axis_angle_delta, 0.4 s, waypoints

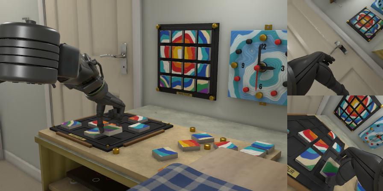R 444 -240 69, 0 -1 -100, 97 22 0, 30, tips 12 9 105, 12 66 105, 5 37 53, -9 35 48, -18 35 43. L 500 379 130, 71 0 -71, -71 0 -71, 81, tips 13 10 103, 18 -89 104, 3 -90 105, -11 -90 102, -24 -88 86. Base. Camera 68 -1014 344, 52 83 -21, 84 -54 -1

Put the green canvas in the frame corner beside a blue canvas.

right position: -0.4 0.5 -0.7; rotation: 0.25 0.12 0.96 1.8; gripper: 1.5; thumb: 0.0 1.2 -0.1; index: 0.1 -1.3 -0.2; middle: 0.0 0.0 0.0; ring: 0.0 0.0 0.0; little: 0.0 0.0 0.0
left position: 0.0 0.0 0.0
